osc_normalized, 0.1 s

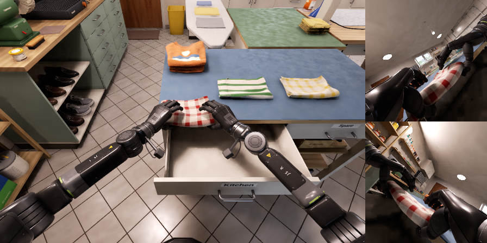R 577 -96 871, 60 47 -64, 51 39 77, 64, tips 15 7 125, 21 86 126, 4 86 126, -13 86 122, -28 87 110. L 579 27 870, 60 -47 -64, -51 39 -77, 63, tips 15 -8 124, 21 -86 125, 4 -87 125, -13 -85 122, -27 -86 109. Base. Head 0 46. Camera 91 0 1386, 67 0 -74, 0 -100 0

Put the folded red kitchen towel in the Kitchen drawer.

[-0.006, -0.006, 0.005, 0.000, 0.000, 0.000, 0.00, 0.000, 0.000, 0.000, 0.000, -0.011, 0.000, 0.000, -0.019, 0.002, 0.000, -0.007, 0.000, 0.000, 0.000, 0.000, -0.005, 0.004, 0.005, 0.000, 0.000, 0.000, -0.14, 0.000, 0.000, 0.000, 0.000, 0.009, 0.000, 0.000, 0.010, 0.000, 0.000, 0.009, 0.000, -0.002, 0.013, 0.002, 0.000, 0.000, 0.000, 0.000, 0.000]
